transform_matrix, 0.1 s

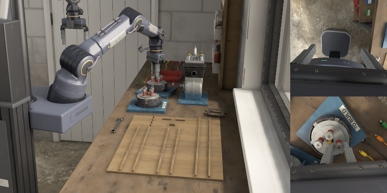R 633 -358 98, 0 0 -100, 63 78 0, 25. L 377 -20 291, 0 0 -100, 0 -100 0, 110. Base. Camera -1390 -1011 668, 90 31 -31, 33 -94 0
right matrix: -0.776 0.631 -0.001 0.633 0.631 0.776 -0.001 -0.358 0.000 -0.002 -1.000 0.098; gripper: 0.025
left matrix: 1.000 0.000 -0.002 0.377 0.000 -1.000 0.001 -0.020 -0.002 -0.001 -1.000 0.291; gripper: 0.110
base: 0.000 0.000 0.000

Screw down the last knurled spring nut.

right matrix: -0.775 0.632 -0.001 0.633 0.632 0.775 -0.001 -0.358 0.000 -0.002 -1.000 0.098; gripper: 0.000
left matrix: 1.000 0.000 -0.001 0.377 0.000 -1.000 0.001 -0.020 -0.001 -0.001 -1.000 0.291
